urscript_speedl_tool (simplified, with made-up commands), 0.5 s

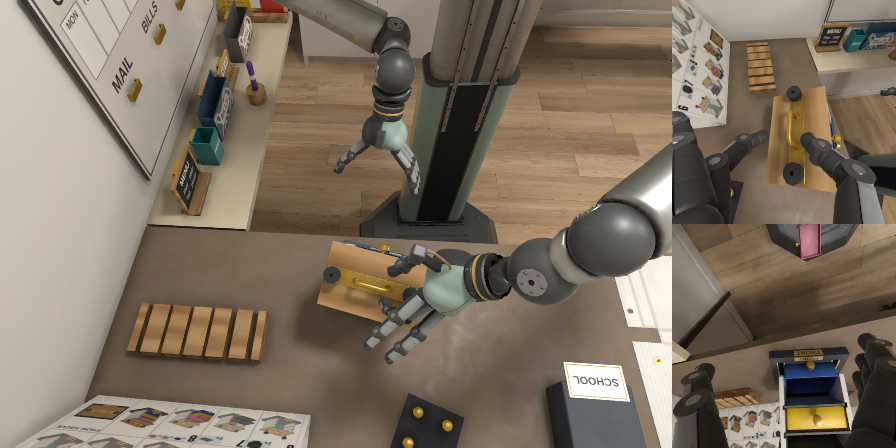R 64 757 561, -11 93 -35, 96 1 -28, 126, tips 0 -87 138, 23 85 140, 0 86 139, -23 86 139. L 66 622 252, -67 71 21, 30 0 95, 36, tips 0 28 145, 23 -102 130, 0 -25 146, -23 -102 129. Base. Camera 1661, -3 86 51, 100 3 0

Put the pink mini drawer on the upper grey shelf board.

right: speedl(in_tool([0.000, 0.000, 0.000, 0.00, 0.00, 0.00]), a=5)
right: rq_move(1)
right: set_thumb([0.000, 0.000, 0.000])
right: set_index([0.000, 0.000, 0.000])
right: set_middle([0.000, 0.000, 0.000])
right: set_ring([0.000, 0.000, 0.000])
left: speedl(in_tool([-0.019, 0.015, 0.088, 0.02, 0.01, -0.01]), a=5)
left: rq_move(182)
left: set_thumb([0.000, 0.000, 0.000])
left: set_index([0.000, 0.000, 0.000])
left: set_middle([0.000, 0.000, 0.000])
left: set_ring([0.000, 0.000, 0.000])
set_base([0.000, 0.000, 0.000])
